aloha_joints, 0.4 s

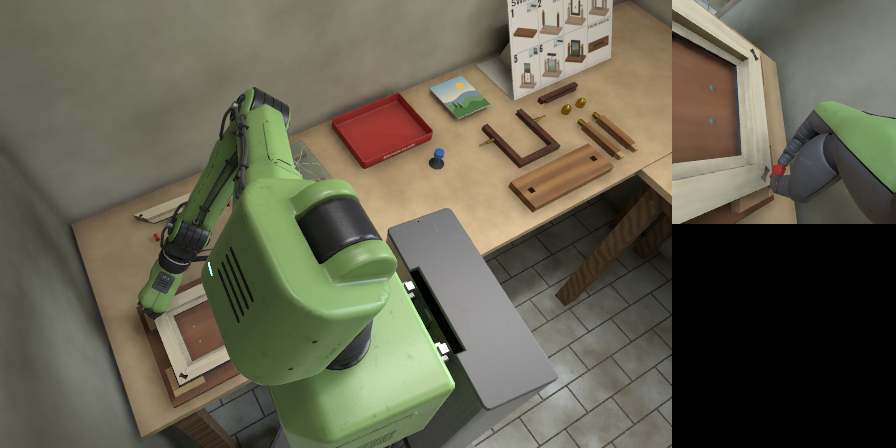R joints -51 70 105 0 12, 316 -408 882, 39 -28 -87, 60 80 1, 4, tips 15 34 124, 15 61 125, 7 45 64, -10 42 57. Torso joints 817. Base. Camera 121 163 1922, -21 -50 -84, -93 38 1
[-0.891, 1.219, 1.840, 0.005, 0.218, 0.04, 0.015, 0.034, 0.124, 0.015, 0.061, 0.125, 0.007, 0.045, 0.064, -0.010, 0.042, 0.057, 0.817, 0.000, 0.000, 0.000]

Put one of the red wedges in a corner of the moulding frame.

[-0.890, 1.222, 1.840, 0.005, 0.221, 0.00, 0.015, 0.040, 0.123, 0.016, 0.055, 0.123, 0.006, 0.045, 0.064, -0.010, 0.041, 0.057, 0.803, 0.000, 0.000, 0.000]
